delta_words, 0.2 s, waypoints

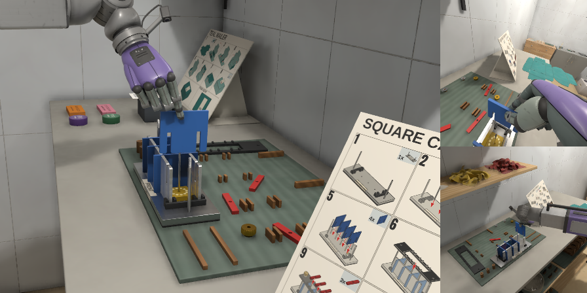R -71 224 860, 36 91 19, 37 4 -93, 0, tips 19 43 123, 19 58 122, 7 33 71, -8 29 64, -17 31 56. Base. Camera 1229, 1 32 95, 100 -4 0

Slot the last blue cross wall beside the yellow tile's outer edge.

R left 1 down 15 tipaway 1 ccw 1t505523488i501479492m500500499r500500498l501500501 B500500500
